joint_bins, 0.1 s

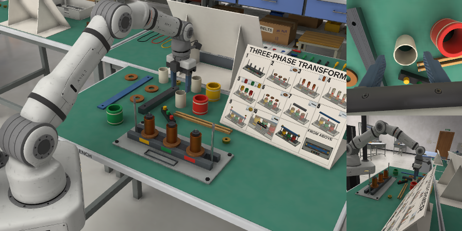R joints -40 51 66 0 63 6, 578 442 886, 0 0 -100, 56 -83 0, 60. Torso joints 455. Base. Camera 211 -916 1620, 20 83 -52, 97 -24 0

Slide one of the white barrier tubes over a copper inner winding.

128 128 129 128 127 128 140 128 128 128 128
